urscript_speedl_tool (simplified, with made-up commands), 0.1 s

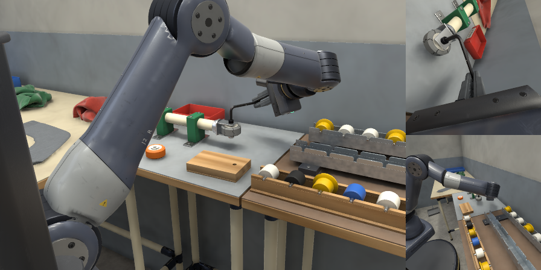R 131 273 905, -46 49 74, -23 -87 43, 5. Base. Camera 384, -2 37 93, 100 5 0

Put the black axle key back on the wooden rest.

speedl(in_tool([0.027, 0.069, -0.037, 0.06, -0.03, -0.19]), a=5)
rq_move(254)
set_base([0.000, 0.000, 0.00])
